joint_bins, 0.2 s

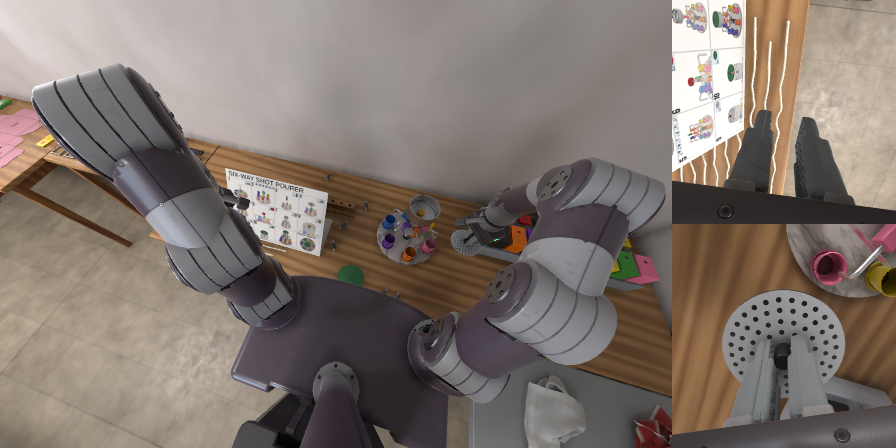R joints 18 22 39 87 -1 32 42, 433 -310 241, 0 -1 -100, 86 51 0, 13. L joints 53 7 19 125 0 30 32, 232 415 328, 0 0 -100, -100 8 0, 22. Torso joints 880. Base. Camera 5 19 918, 47 14 -87, 29 -96 0

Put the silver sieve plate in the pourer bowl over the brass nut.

108 122 121 128 128 141 148 0 128 128 128 128 128 128 128 60 128 128 128 128
